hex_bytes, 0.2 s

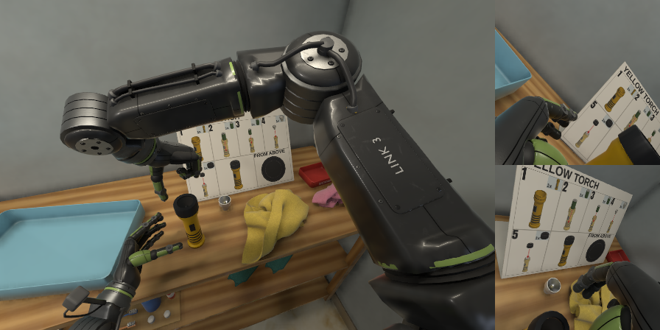R -158 313 330, 1 100 -1, 51 0 86, 76, tips 15 1 124, 24 92 126, 7 92 125, -10 40 66, -22 39 60. L -207 444 289, 73 0 68, 68 0 -73, 96, tips 15 12 123, 21 -105 124, 4 -106 125, -13 -94 124, -28 -86 110. Base. Head -22 38. Camera 554, 0 62 79, 100 0 0

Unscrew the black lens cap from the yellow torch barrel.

80080080080080080034B8008008008008008008008008008008008008008008008008008008008008000007FF80D7FE8008008008008008007FD7B27E780B7D47E8800800800800800
